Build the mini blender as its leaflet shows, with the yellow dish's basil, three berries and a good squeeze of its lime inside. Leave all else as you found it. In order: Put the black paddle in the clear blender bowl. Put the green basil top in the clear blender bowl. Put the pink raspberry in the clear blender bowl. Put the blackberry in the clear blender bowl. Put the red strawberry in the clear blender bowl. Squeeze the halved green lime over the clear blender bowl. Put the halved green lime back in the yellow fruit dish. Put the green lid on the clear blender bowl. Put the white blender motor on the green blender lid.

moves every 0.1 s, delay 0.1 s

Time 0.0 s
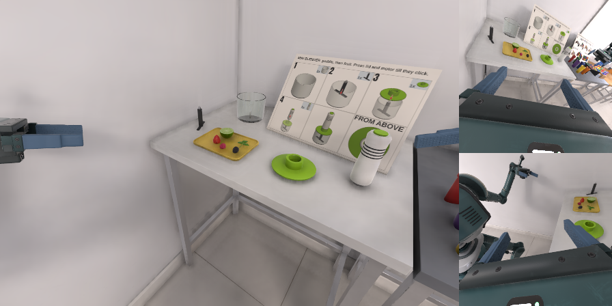C533 R577545308407529521520494598110e639538222 L434551340582525551556476421110e389591259 E502533

hold
R500498500 L500499500
R500495500e500495500 L500495500e500495500
R500490500e500489500 L500490500e500489500
R500485500e500483500 L500485500e500484499
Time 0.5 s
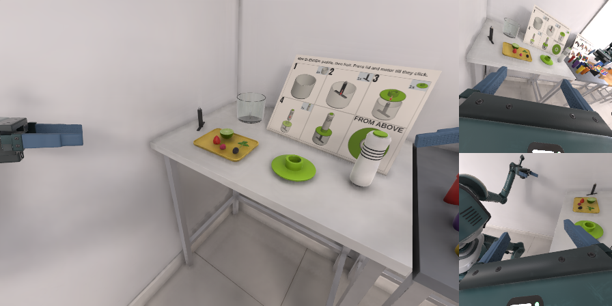C533 R577545308407529521520494598110e639538222 L434551340582525551556476421110e389590259 E502533

R500481500e500480500 L500481500e500481500
R500476500e500480500 L500476500e499478502
R500475500e500482501 L500476500e499478502
R500478500e500481501 L500478500e499479501
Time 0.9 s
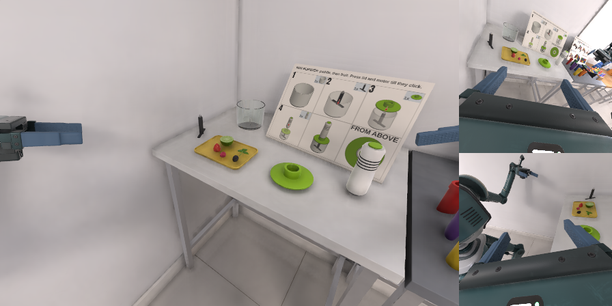C533 R577544308407529521520494598110e639538223 L434549340582525551556476421110e388590260 E502533

R500481500e500481500 L500480500e500481500
R500481500e500481500 L500480500e500480500
R500480500e500480500 L500480500e500480500
R500481500e500480500 L500481500e500481499
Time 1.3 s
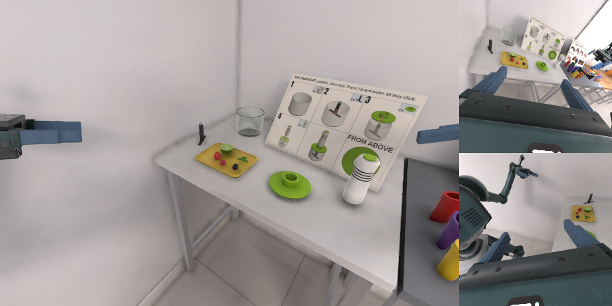C533 R577544308407529521520494598110e639538223 L434549340582525551556476421110e388589260 E502533

R500480500e500480500 L500480500e500480500
R500481500e500480500 L500481500e500481500
R500482500e500481500 L500482500e500482500
R500482500e500482500 L500483500e500482499
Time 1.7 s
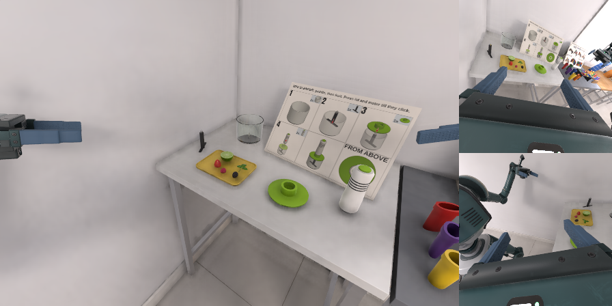C533 R577544308407529521520494598110e639539223 L434549340582525551556476421110e388590260 E502533

R500480500e500481500 L500481500e500480500
R500482500e500480500 L500481500e501481500
R500480500e500480500 L500480500e500480500
R500480500e500480500 L500480500e500480500
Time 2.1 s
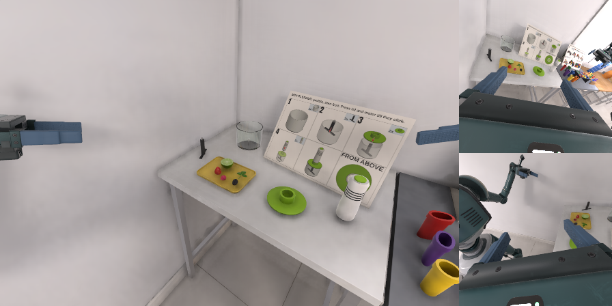C533 R577544308407529521520494598110e639539223 L434549340582525551556476421110e388591260 E502533

R500479500e500480500 L500479500e500480500
R500480500e500480500 L500480500e500480500
R500481500e500480500 L500481500e500481500
R500482500e500481500 L500482500e500481500
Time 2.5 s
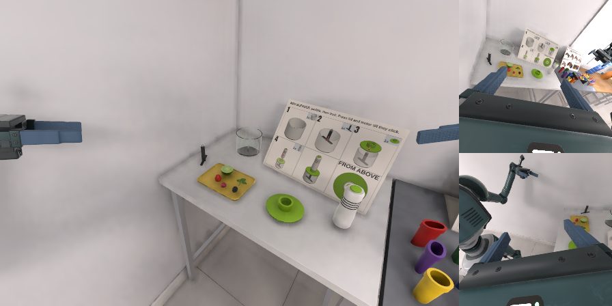C533 R577544308407529521520494598110e639539223 L434549340582525551556476421110e388591260 E502533

R500482500e500481500 L500482500e501482499
R500485500e500479499 L500485500e502483498
R500490500e500483499 L500490500e502488498
R500495500e500492500 L500495500e501494499
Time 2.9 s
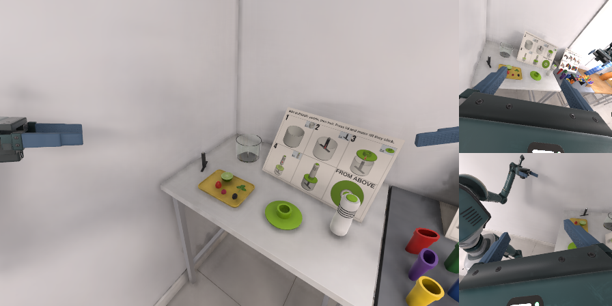C533 R577545308407529521520494598110e639539223 L434551340582525551556476421110e389591259 E502533

hold
hold
hold
hold
B501500497
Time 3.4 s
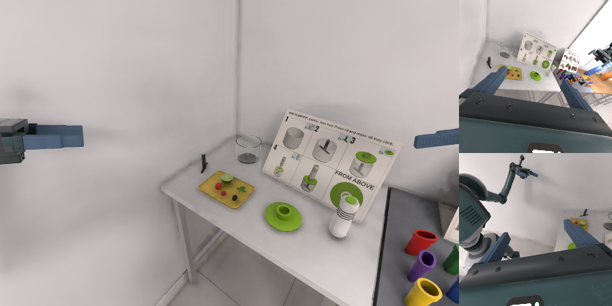C533 R577546308407529521520494598110e639538222 L434551340582525551556476421110e389591259 E502533

B504500489
B508500478
B513500467
B517500457
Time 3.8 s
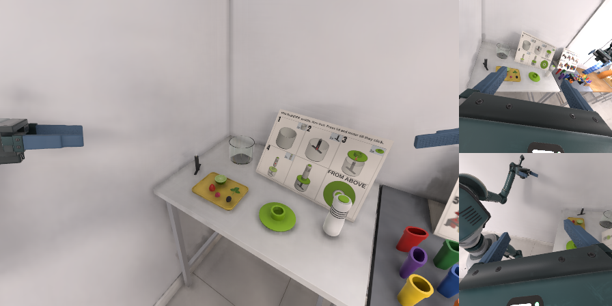C533 R577545308407529521520494598110e639538224 L434551340582525551556476421110e388591257 E502533

B520500448
B522500441
B524500435
B526500430
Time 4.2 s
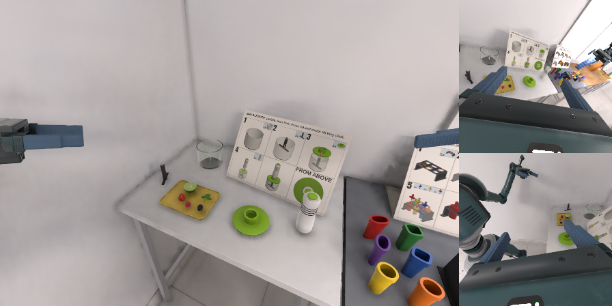C533 R577545308407529521520494598110e639538225 L434551340582525551556476421110e388591255 E502533

B528500426
B529500424
B529499423
B529499424
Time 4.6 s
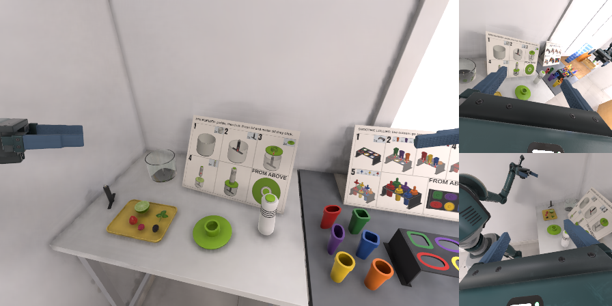C533 R577546308407529521520494598110e639538225 L434551340582525551556475421110e388591254 E502533

B527499428
B526500432
B524500437
B521500444
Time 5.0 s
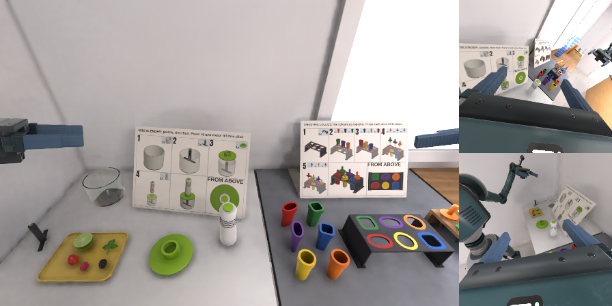C533 R577546308407529521520494598110e639538224 L434551340582525551556475421110e388591255 E502533

B517500453
B514500462
B510500472
B506500483
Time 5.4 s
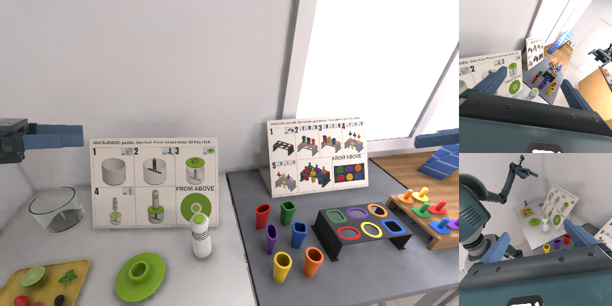C533 R577546308407529521520494598110e639538223 L434551340582525551556476421110e388591257 E502533

B503500493
hold
hold
hold
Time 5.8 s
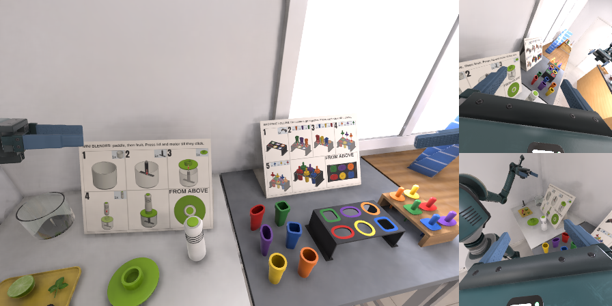C533 R577546308407529521520494598110e639538222 L434551340582525551556476421110e389591259 E502533

hold
E502500
E518504
E547510
E581517
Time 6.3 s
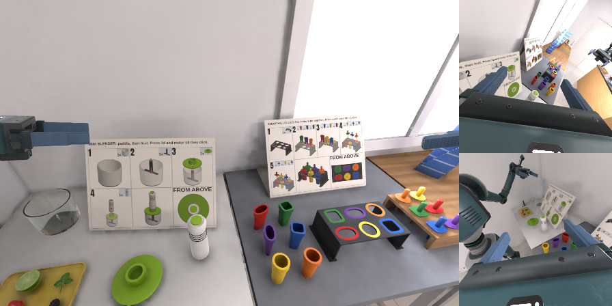C534 R583545302408529527527494596110e638538213 L442551345586525545550476417110e391590268 E506534

E609523
E623526
E621526
E601521
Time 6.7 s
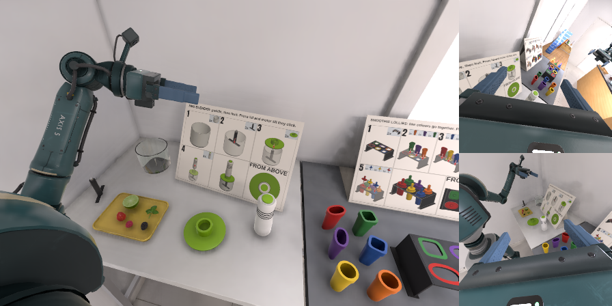C539 R607543263428529563565494576110e620536159 L497549360597525505511476404110e419588311 E531539

E567514
hold
hold
hold
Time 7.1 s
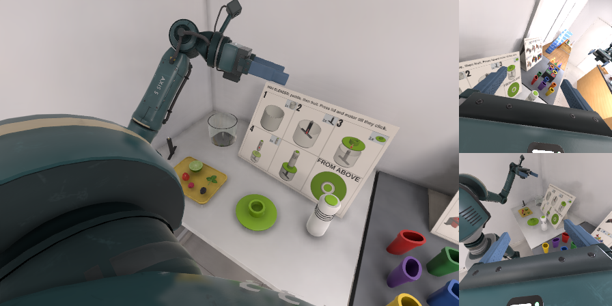C542 R613542232450529581584494554110e595534129 L536547357594525476482476405110e447587333 E547543

hold
hold
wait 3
L502498498500501499500e498498501
L504495495500502497500e495496501
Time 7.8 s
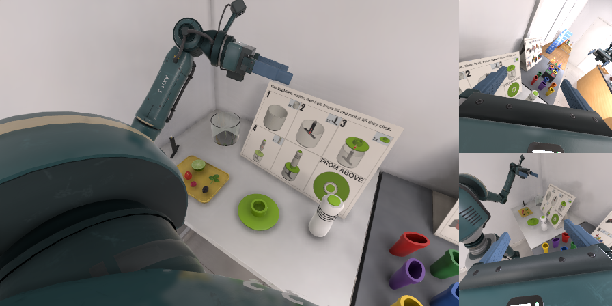C542 R613542232450529582584494554110e594534128 L537547357594525475481476405110e447587334 E548543

L506492493499503495500e493494502
L508490491498504494500e491491502
L510489489497504493500e488488503
L511488489496503492500e486486503
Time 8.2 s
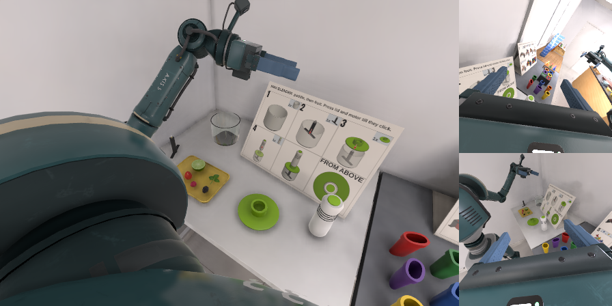C542 R613542232450529582584494554110e594534128 L540543353594516470474475407110e443583335 E548543

L512487490494502491500e485484503
L512488494491501491500e483480503
L513491499488498492500e482478502
L513496507486494493500e482476502
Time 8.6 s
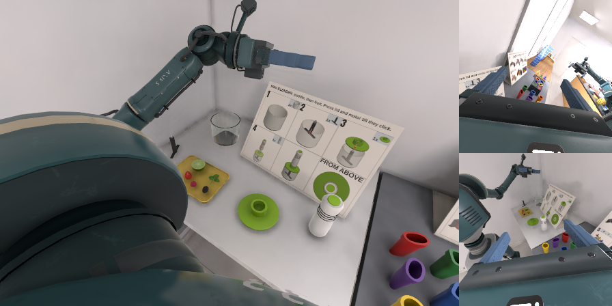C543 R613542232450529582584494554110e594534128 L546538350595500468470466411110e435574336 E548543

L511502515485490495500e482474501
L509511525484486498500e482472500
L506521535482481502500e483468500
L500533544482476506500e485468499
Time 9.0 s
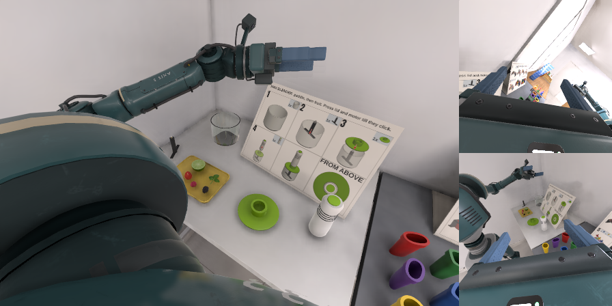C542 R613542232450529582584494554110e594534128 L550543361599492491488445418110e428561337 E548543

L491546550483473510500e487467498
L479557554484470514500e488466497
L465566554485468519500
Re500501499 L450571549487467523500e491464495
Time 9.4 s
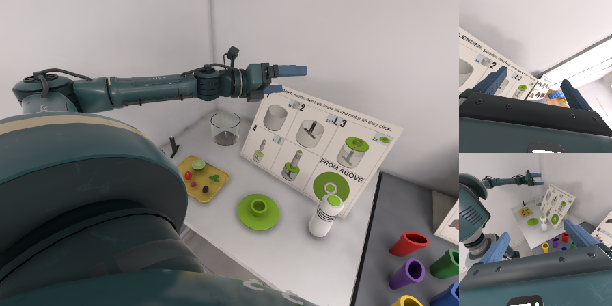C543 R613543232450529582584494553110e594534128 L541569384592516535535429439110e422548335 E548543

L435572542488467526500e492468494
Re501505501 L421570533489468528500e494469493
L413559523490471528500e496468493
L410550512490473528500e499471494
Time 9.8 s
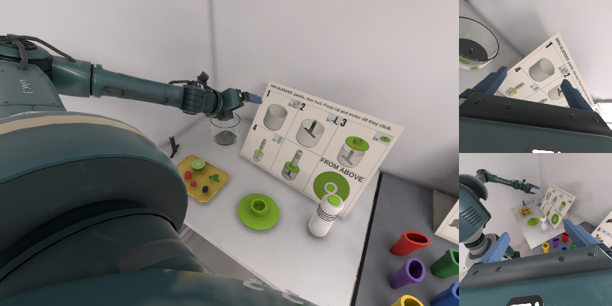C543 R613542232450529582584494554110e594535128 L512595399559551563578444473110e420536333 E548543

L411540503490475528500e500475494
L417530495491479526500e500478494
L427520491492482522500e501482495
L439512489493485518500e501486496
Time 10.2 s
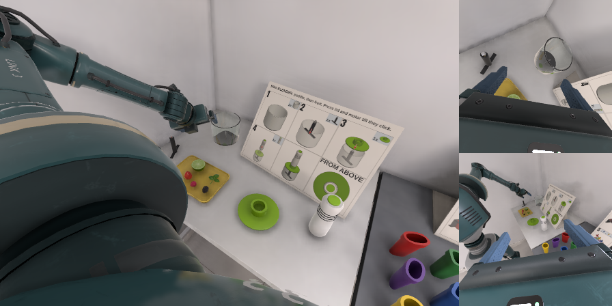C542 R613542232450529582584494554110e594534128 L470612398504576565597483514110e420522330 E548543

L452507489494488514500
L468503492496492510500
L483502495498496506500
L494501499
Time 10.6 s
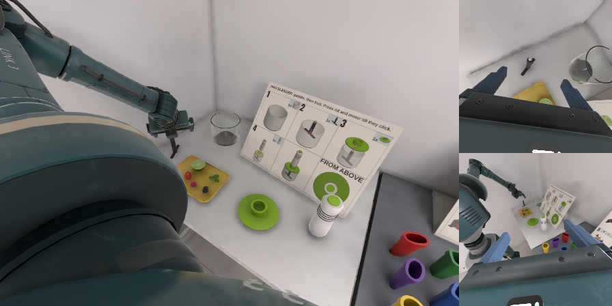C542 R613542232450529582584494554110e594534128 L455614395484579559596499527110e420518329 E548543

L499500500500499500500
hold
hold
L499506505500500500460
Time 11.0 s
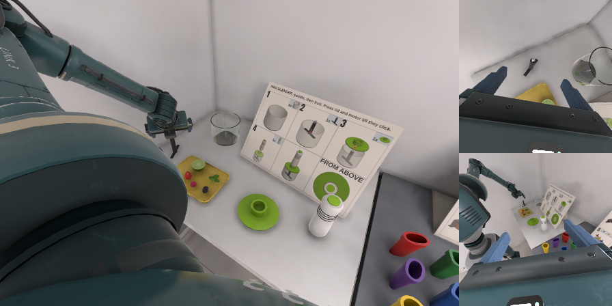C542 R613542232450529582584494554110e594534128 L454614394483579559596500528110e420518329 E548543

L495514511500500500460
L492523518500500500460
L489529523500501500460
L489529522500501500460
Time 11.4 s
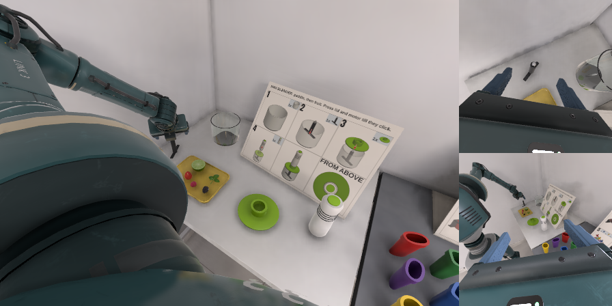C542 R613542232450529582584494554110e594534128 L451621400483579559596500528087e420524331 E548543

L492525519501500500465
L494522514
L496520510500500500500
L498518508
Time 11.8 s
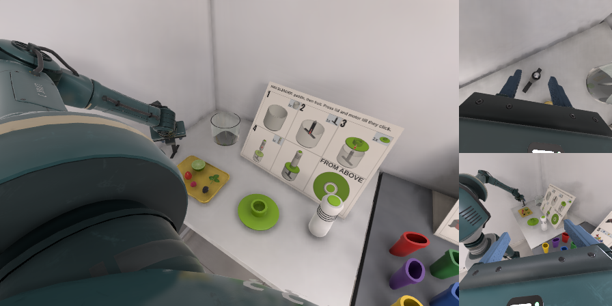C542 R613542232450529582584494554110e594534128 L447634408483579559596500527048e420540334 E548543

L499514506
L499508503
hold
hold
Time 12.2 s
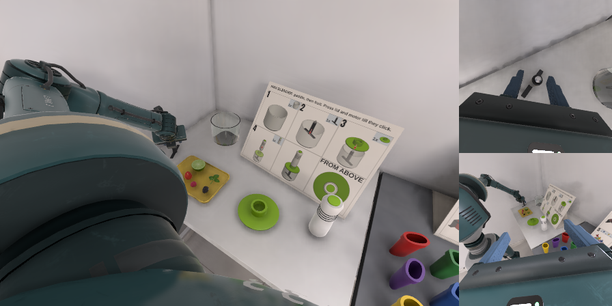C543 R613542232450529582584494554110e594534128 L447638410483579559596500527048e420544334 E548543

L500500500500500500460
L500500500500500500460
L500500500500500500460
L500500500500500500466
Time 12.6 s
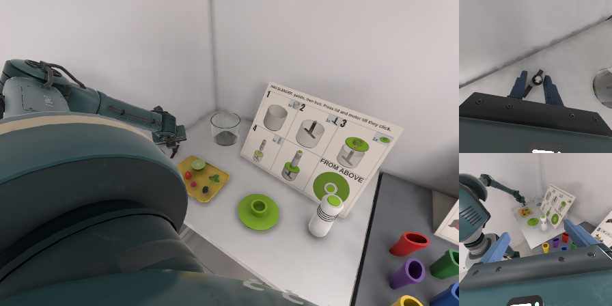C543 R613542232450529582584494554110e594534128 L447638410483579559596500527029e420545334 E548543

hold
hold
hold
hold
L502490501
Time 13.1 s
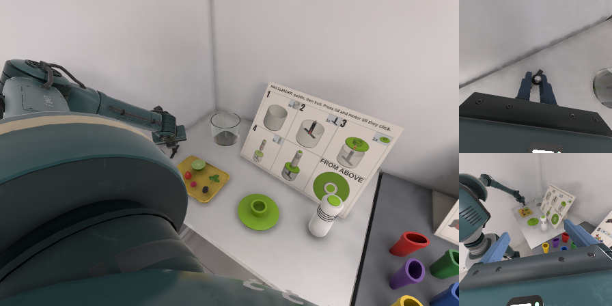C542 R613542232450529582584494554110e594534128 L447638410483579559596500527017e420545334 E548543

L505478502500501500500
L516469507500504500500
L528466512500507500500
L536466516500508500500
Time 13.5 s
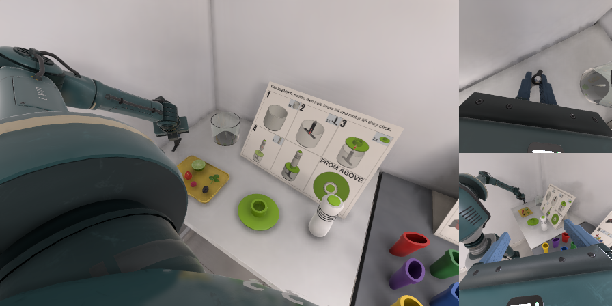C542 R613542232450529582584494554110e594534128 L452628412486579560597500523017e420540334 E548543

L540467518500509500500
L542470519500510500500
L544474519501510500500
L546481521501509500500
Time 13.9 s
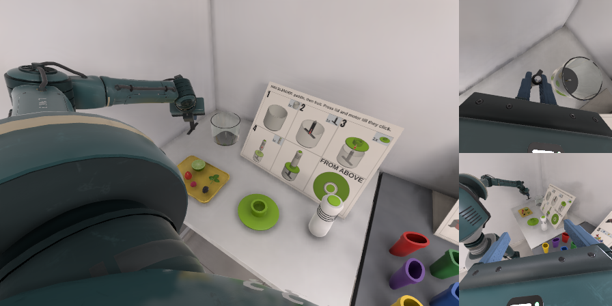C542 R613542232450529582584494554110e594534128 L470614420495579561600500509017e422547335 E548543

L547487522500509500500
L548492521500509500500
L545496519501509500500
L534506514501507500500
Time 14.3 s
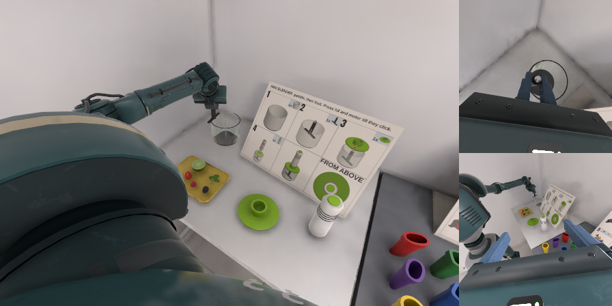C543 R613542232450529582584494554110e594534128 L492608429503579561600500495017e436565340 E548543

L521517509501504500500
L509528504501502500500
L502534501
L499532500
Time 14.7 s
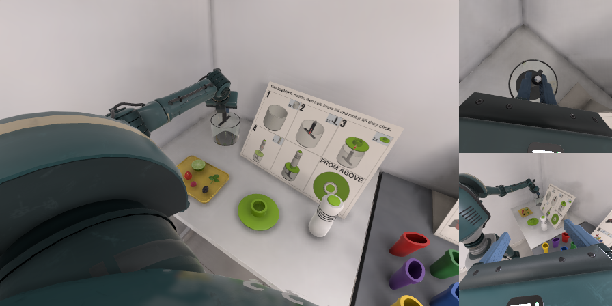C543 R613542232450529582584494554110e594534128 L500619433507579561599500489017e447573342 E548543

L500524500
L500512500
hold
hold
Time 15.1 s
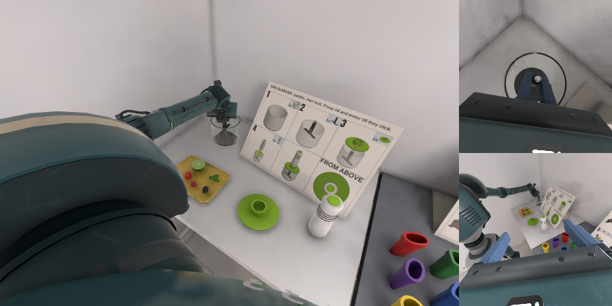C543 R613542232450529582584494554110e594534128 L500625433507579561599500489017e449575341 E548543

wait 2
L500500500
L502502500
L504504499
L503507499
L501510500
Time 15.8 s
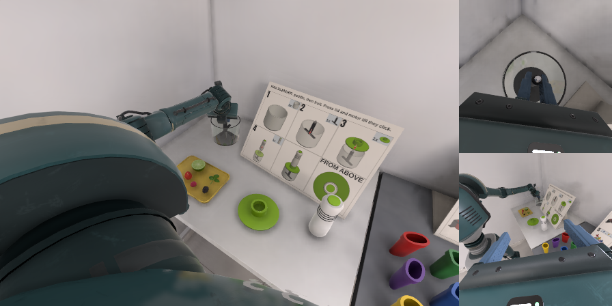C543 R613542232450529582584494554110e594534128 L501627433507579561599500489017e450576341 E548543

L500511500
L500511500
L500511500
L500510500
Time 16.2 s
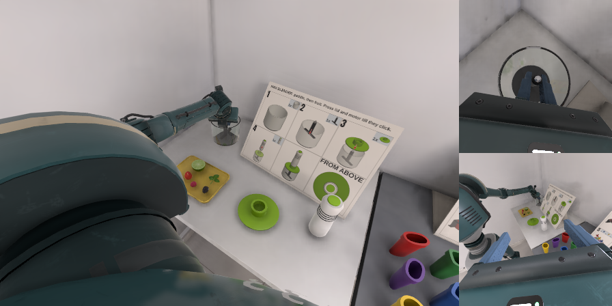C543 R613542232450529582584494554110e594534128 L501631433507579561599500489017e451578341 E548543

L500510500
L500510500
L500508500
L500507500499500501500
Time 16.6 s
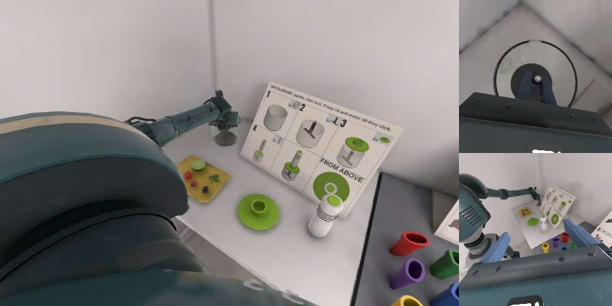C542 R613542232450529582584494554110e594534129 L501635433507578562599500489017e452579341 E548543

hold
L500506500
hold
hold
L500500500500500500500
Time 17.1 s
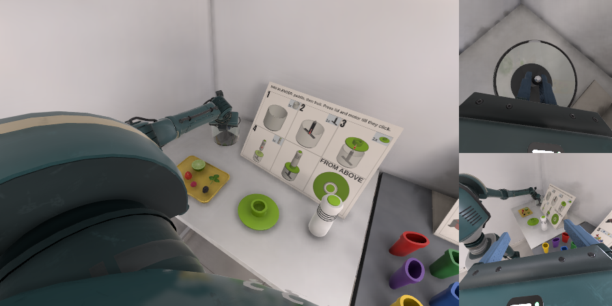C542 R613542232450529582584494554110e594534129 L501635433507579562599500489017e452579341 E548543

L500500500499500500515
hold
hold
L500499499
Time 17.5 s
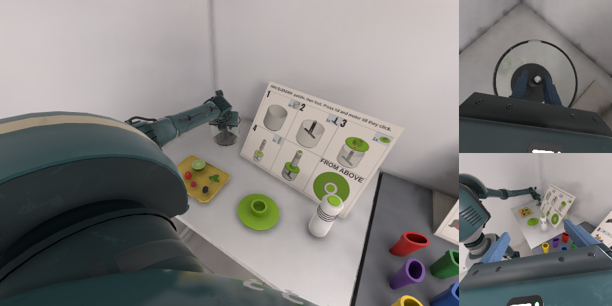C542 R613542232450529582584494554110e594534128 L501635433507579561599500489032e452579341 E548543

hold
hold
hold
L500490498
L499478496
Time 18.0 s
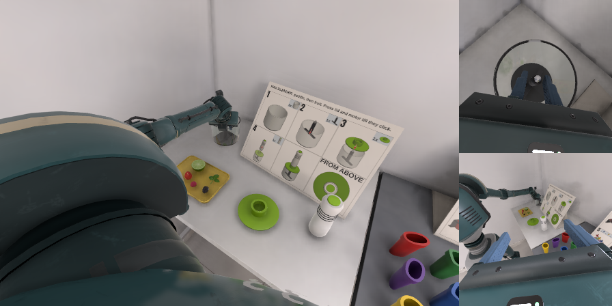C542 R613542232450529582584494554110e594534128 L501635433507579561599500489032e452579340 E548543

L498468490500501500500
L496464483501502500518
L492472472501504500500
L489483461501507500500
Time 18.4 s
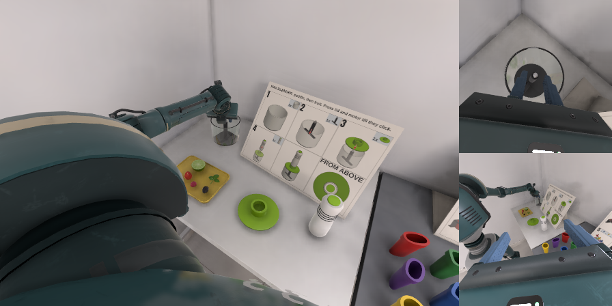C543 R613542232450529582584494554110e594534128 L500622428507578562599500488038e444573340 E548543

L487491454501509500500
L487496451501510499500
L489502449501511499500
L490508449500511500500
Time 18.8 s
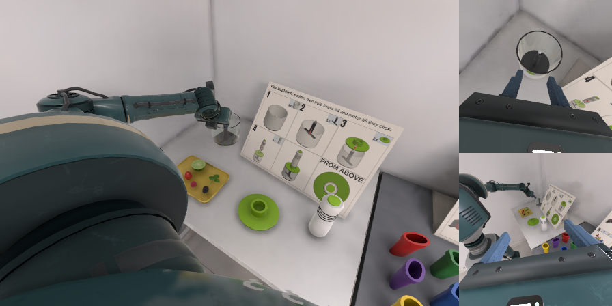C543 R613542232450529582584494554110e594534128 L494617409515577562597500476050e425556336 E548543

L490513449499510500500
L489517449499510499500
L488518450500510499500
L488518450501510500500
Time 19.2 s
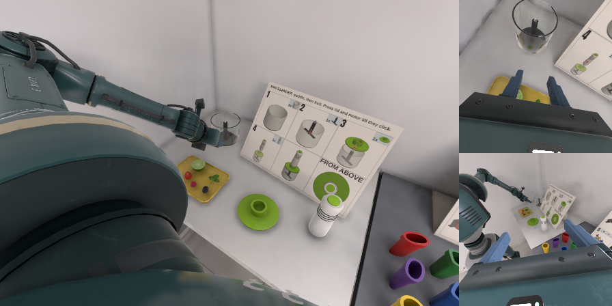C542 R613542232450529582584494554110e594534128 L489621387525576560592500461050e421532333 E548543

L489517452501510500500
L490515456500509499500
L492512467500507500500
L495508477500505500500
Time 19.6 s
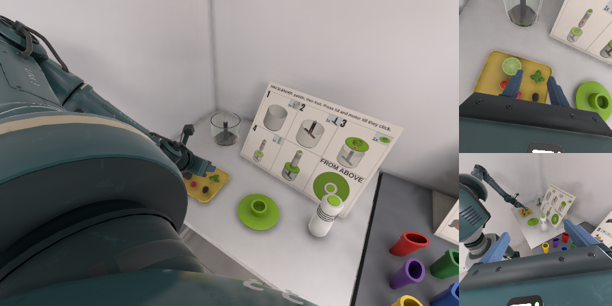C542 R613542232450529582584494554110e594534128 L484629364535575556585500447050e419528331 E548543

L498505488
hold
hold
hold
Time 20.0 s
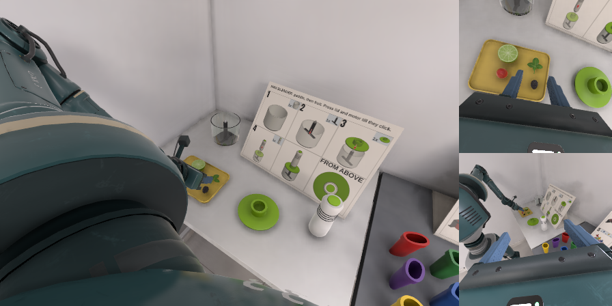C543 R613542232450529582584494554110e594534128 L483631359537575555583500445050e419528331 E548543

L502505505500500500476
L505511510
L508517514
L509520516
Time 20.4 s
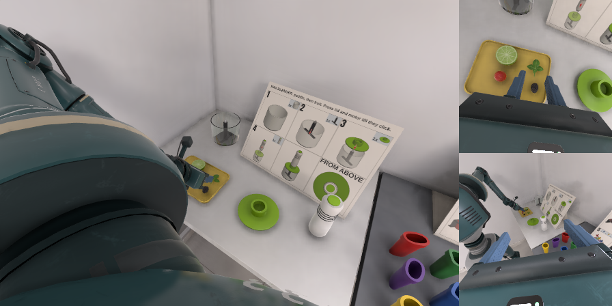C542 R613542232450529582584494554110e594534128 L485635363537575555583500445032e419534333 E548543

L508519513
L506516509
L504514506
L503512505
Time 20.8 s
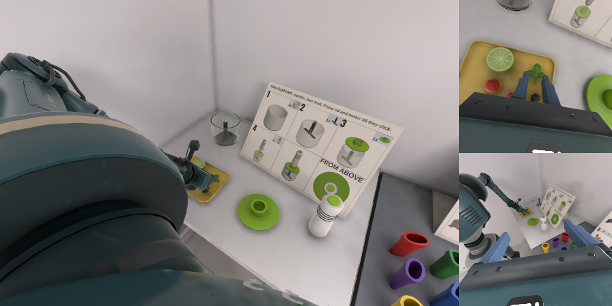C543 R613542232450529582584494554110e594534128 L488642368537575555583500444026e420542333 E548543

L502507503
hold
hold
L500500500500500501483
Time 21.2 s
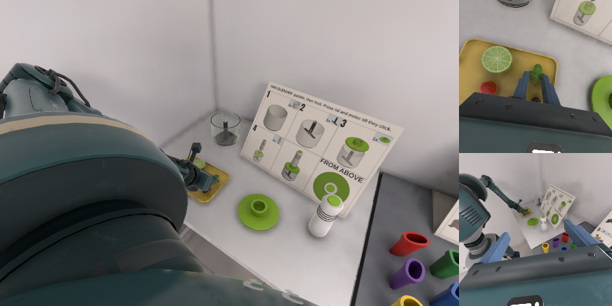C542 R613542232450529582584494554110e594534128 L489645369537575555583500444026e420546333 E548543

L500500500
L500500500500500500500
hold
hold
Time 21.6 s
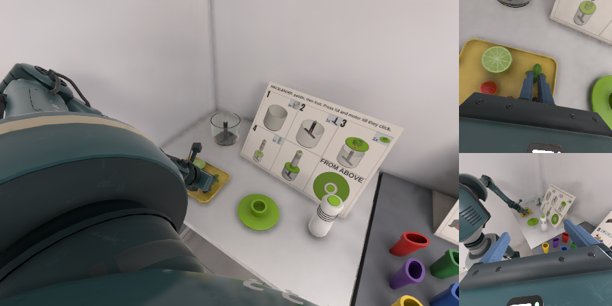C543 R613542232450529582584494554110e594534128 L489645369536575555583500444011e420546333 E548543

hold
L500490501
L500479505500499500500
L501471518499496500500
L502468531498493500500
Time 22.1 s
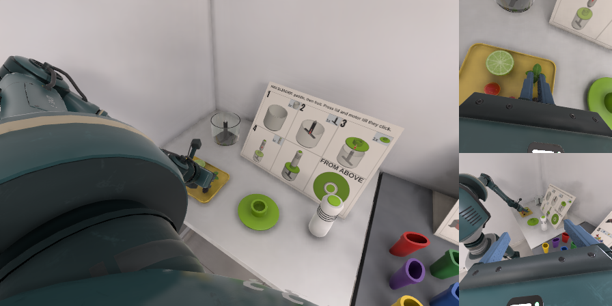C542 R613542232450529582584494554110e594534128 L489639370535576555584500446011e420540333 E548543

L502467539498491501500
L502468543498490501500
L502469544498489501500
L502471545498489501500
